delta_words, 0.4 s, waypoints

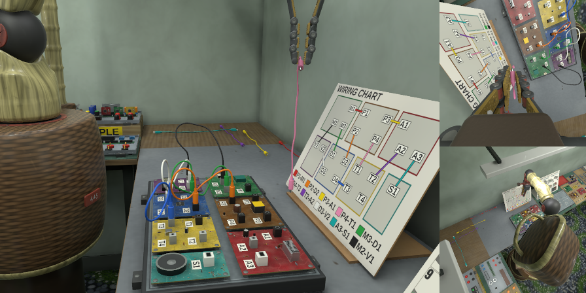R 164 8 744, -1 100 -2, -98 -1 18, 10. Base. Camera 1160, 0 26 97, 100 -1 0

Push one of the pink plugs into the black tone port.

R right 0 close 3 B500500500
